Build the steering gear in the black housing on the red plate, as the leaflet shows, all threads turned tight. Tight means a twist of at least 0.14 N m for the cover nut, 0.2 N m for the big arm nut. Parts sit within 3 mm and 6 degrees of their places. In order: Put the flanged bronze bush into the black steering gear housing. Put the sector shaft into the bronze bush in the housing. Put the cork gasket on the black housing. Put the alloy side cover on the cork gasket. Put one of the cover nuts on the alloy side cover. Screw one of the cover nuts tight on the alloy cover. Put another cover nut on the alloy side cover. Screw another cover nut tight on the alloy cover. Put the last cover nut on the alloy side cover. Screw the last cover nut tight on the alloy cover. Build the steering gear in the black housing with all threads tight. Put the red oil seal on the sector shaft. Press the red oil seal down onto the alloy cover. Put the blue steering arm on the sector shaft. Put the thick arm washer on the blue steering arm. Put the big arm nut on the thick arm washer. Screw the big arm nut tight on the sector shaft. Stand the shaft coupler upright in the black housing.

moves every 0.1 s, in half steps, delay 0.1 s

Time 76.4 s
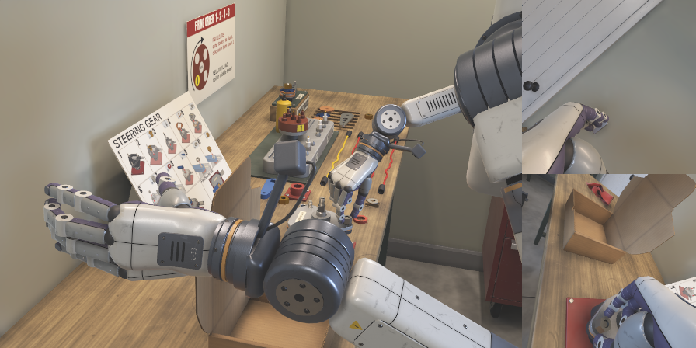C522 R551649554493600503435497424013t516527624i516567626m506543569r490541561l478540555e642574573 L462563395443497582582509557096t515512623i521394624m504394625r487393622l472396602e582604357

R498500496508390496500
R498500499508388496500m500500502r500500502l501500502e403518504
R500502500508386496500r500500502
R500502500510386497500m500500501l501500502
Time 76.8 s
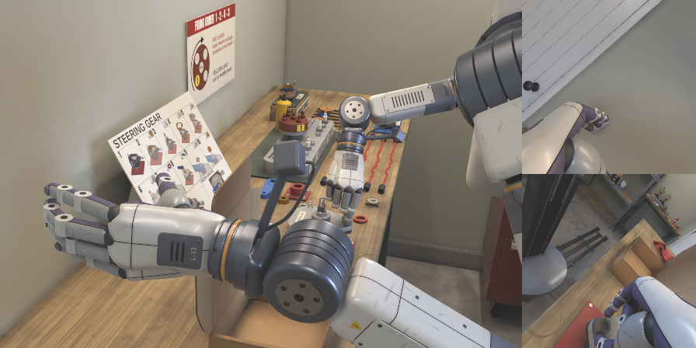C522 R550649554492600502506503400014t515526624i516567626m506543573r490541564l478540557e623578573 L462563395443497582582509557096t515512623i521394624m504394625r487393622l472396602e582604357

R501502498510388497500t500504500i500495500r500499502l501500502e412496498
R500502500510404497500
R499502502508422496500i500495500
R500502500505454496500t500503500i500494500
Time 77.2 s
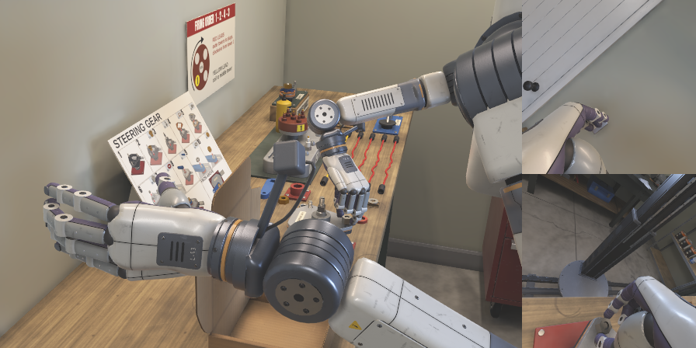C522 R550650553492600502571507430009t515530624i516564626m506543574r490540566l479539559e609578573 L462563395443497582582509557096t515512623i521394624m504394625r487393622l472396602e582604357

R502500501501486498500t500503500i500499499
R502502501499524502500t500503500i500500499
R500502503497554500500t500503499i501493498
R500500500494580501500t501511497i502483496m500500498r500500497l500500499
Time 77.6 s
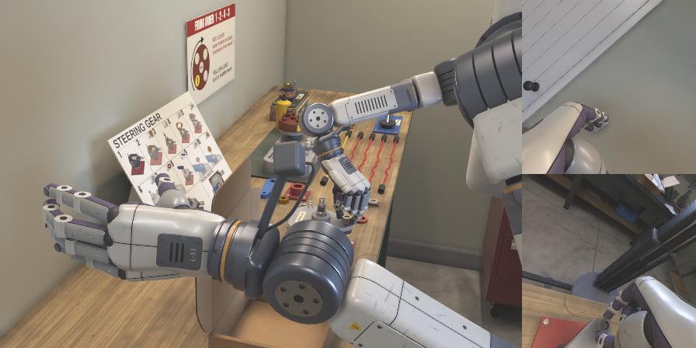C522 R550650553492600502572507431007t515531624i516563625m506543574r490540566l479539559e611578573 L462563395443497582582509557096t515512623i521394624m504394625r487393622l472396602e582604357

R500500500493596503500t503520493i504475492m500500497l500500497e566496508
R500500500492604504500t503523492i504474490m500500497r500500497
R499500502492606504500t503524491m500500497r500500497
R500500503492606504500t505524491m500500497r500500497l501501498
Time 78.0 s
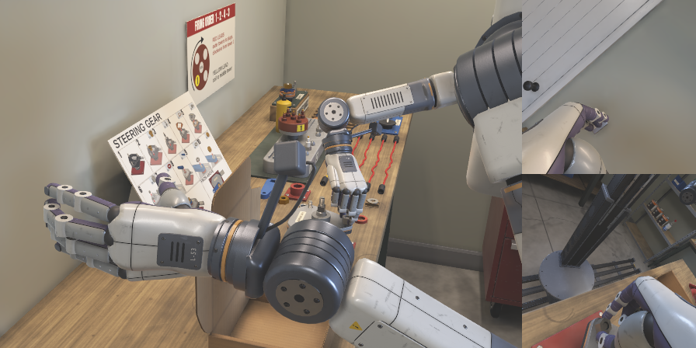C522 R550650553493600502514503401005t513532624i520559626m506543571r490540563l479540557e625577574 L462563395443497582582509557096t515512623i521394624m504394625r487393622l472396602e582604357

R502500504492604504500i499476489m500500497r500500497l501501498
R502500501492606504500t509523491m500500497r500500497l500501498
R502500501493604503500e573464501
R502500501493596503500t509523491m500500497r500501497l500500498e562472496
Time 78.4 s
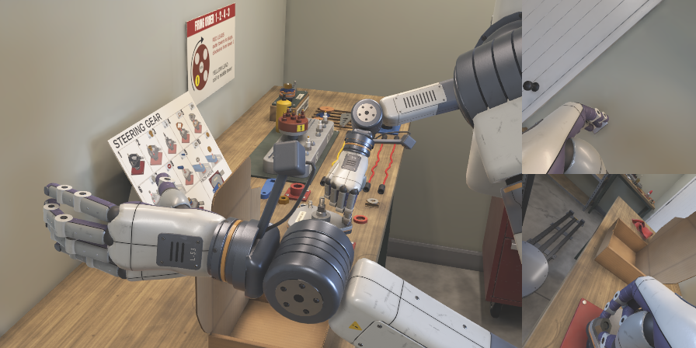C522 R550650553493600502443498418004t513533624i519560626m506543567r490540560l479541554e642573574 L462563395443497582582509557096t515512623i521394624m504394625r487393622l472396602e582604357

R502500501495584504500e554492487
R501500498495580504500m500500497r500501498l500501498e553518472
R501500496495576504500e552548452
R501500496495578504500e552574429
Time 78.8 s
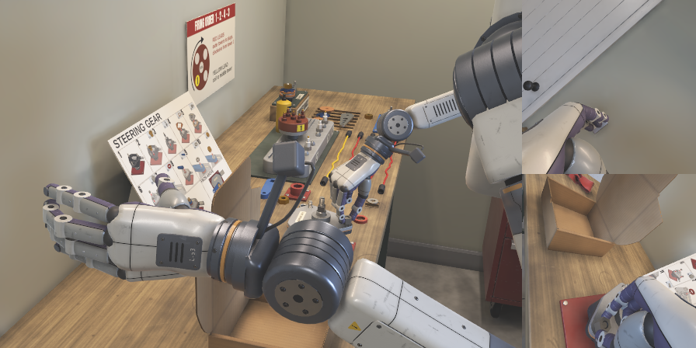C522 R550650554493600502407495464004t517533624i518561626m506544564r490541557l478541552e652575569 L462563395443497582582509557096t515512623i521394624m504394625r487393622l472396602e582604357

R499500494495586504500m500501499r500501499l500500499
R498500496493596503500e532614377
R498498496493604503500
R500498497495608504500r499502499
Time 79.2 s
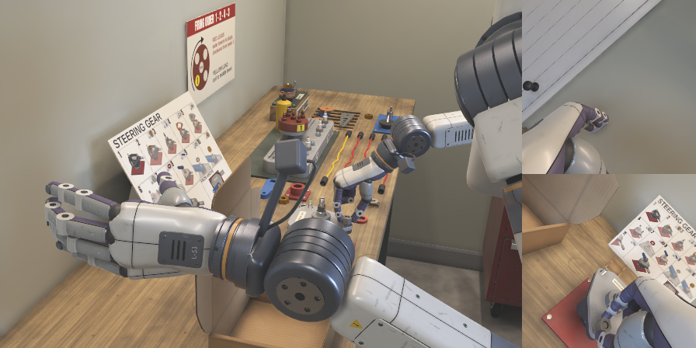C522 R550650554493600501403493525005t516532624i518560626m506544563r490542556l478541551e659597546 L462563395443497582582509557096t515512623i521394624m504394625r487393622l472396602e582604357

R498498499495598504500
R498498499496584502500t505522492
R497498498499540502500t502511497i500488496r500499500
R497498498503482500500t499500500i500501500
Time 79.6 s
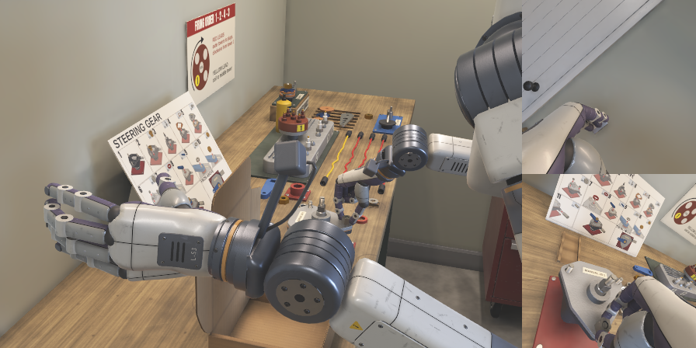C522 R551650554493600502437494577005t516532624i518560626m506544563r489543556l478542551e652612522 L462563395443497582582509557096t515512623i521394624m504394625r487393622l472396602e582604357

R498496499507432497500t500498500i500502500
R498498499507404497500t501496500i501504500e545406646
R498498499507394497500t501494500i500507499m500499503r500500502l501499502
R500498500507394497500t500494500i499506499m500500506r500498506l500499503
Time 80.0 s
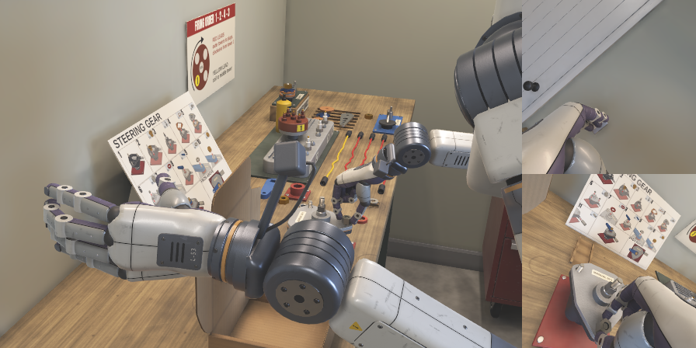C522 R550650553493600502408493538010t516529624i517564626m506544563r490542556l478541551e659596547 L462563395443497582582509557096t515512623i521394624m504394625r487393622l472396602e582604357

R500498500506402499500t499498500i498503499m500500506r500500505l501497504
R500500503506414499500i498500500m500500506r500499503l501499505
R502500504506422499500m500500505r500500502
R502500504506424499500m500500502r500500502l500500503
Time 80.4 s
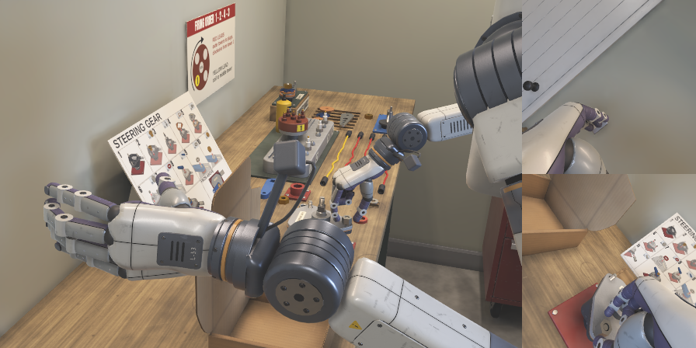C522 R550650553493600503403494474016t515526624i515569625m506544570r490541561l479539556e653576568 L462563395443497582582509557096t515512623i521394624m504394625r487393622l472396602e582604357

R500500503506420499500i500499500m500500502r500500502
R500498500504418498500m500500502r500500502l500500502
R500498497504408498500r500500502
R498500496507398497500r500500502
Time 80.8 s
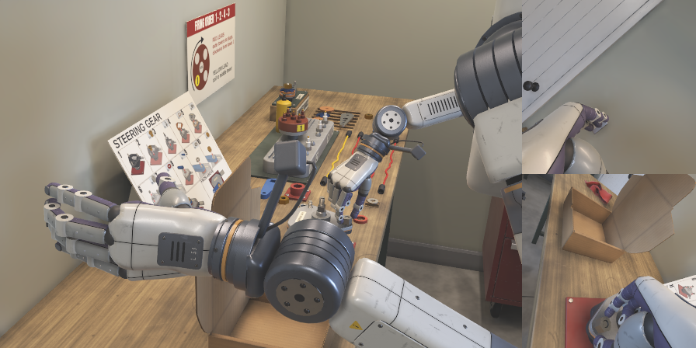C522 R551650554493600503432497427015t515526624i515568626m506544573r490541564l478539559e643576571 L462563395443497582582509557096t515512623i521394624m504394625r487393622l472396602e582604357

R497500498507390497500
R498500499508388496500r500499501
R500502500508388496500
R500502500510388497500t500501500i500497500
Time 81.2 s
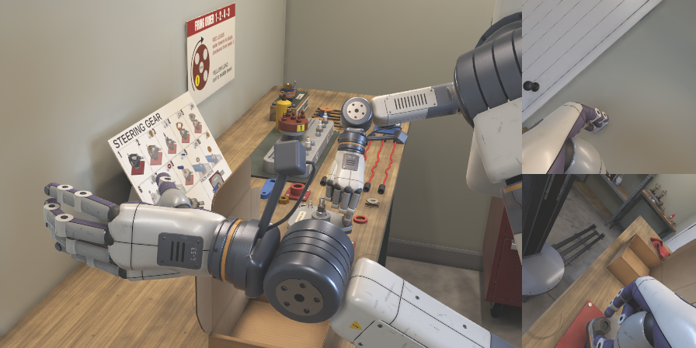C522 R550650553492600502501502400015t515526624i515568626m506544574r490540566l478539559e625581571 L462563395443497582582509557096t515512623i521394624m504394625r487393622l472396602e582604357

R499502502510398497500t500504500i500495500
R499502502508416496500i500495500
R500502500505444496500t500504500i500494500
Rt500503501i501494500
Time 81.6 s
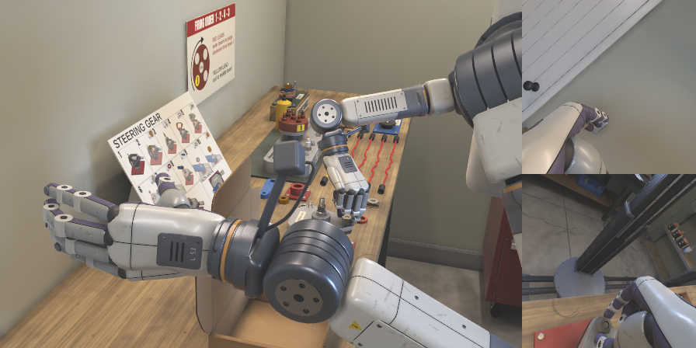C522 R550650553492600502563506422010t515529624i515564626m506544574r490540566l478539559e612582571 L462563395443497582582509557096t515512623i521394624m504394625r487393622l472396602e582604357

R500502500500516500500t500503500i500499499e506494505
R499500502497550500500t500501500i500500499
R500500503493582503500t500507498i501490497
R502502501492604504500t502515495i503480494m500500497r500500497l501500498
